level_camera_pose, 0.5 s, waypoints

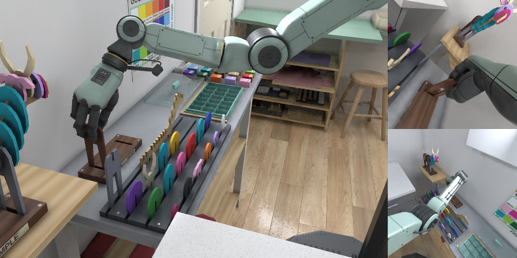R -235 461 780, -26 97 3, -38 -7 -92, 16, tips 19 39 149, 31 74 151, 8 73 150, -13 49 77. Base. Camera 580, 2 50 87, 100 -3 0
R441615445474597503462493408016t500500500i500500500m500500500r500500500 B500500500

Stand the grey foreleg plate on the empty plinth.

R445584438480597516423495437016t500501500r499500502
